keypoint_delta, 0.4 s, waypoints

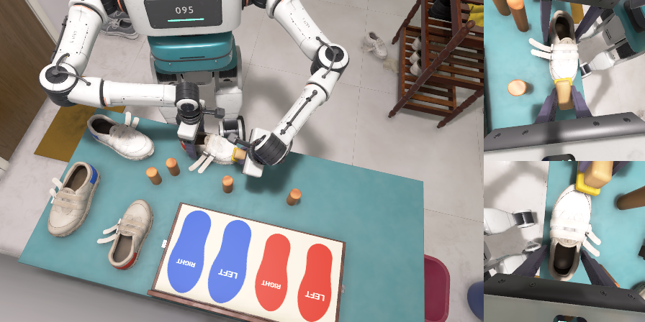R -121 928 482, -1 100 0, -23 0 -97, 87. L 35 893 418, -22 91 36, 22 -31 92, 33. Base. Camera 961, 3 91 41, 100 -3 0

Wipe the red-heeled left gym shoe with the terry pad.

R498500500503500505500501496 L500479500492510469507489530 B500500500
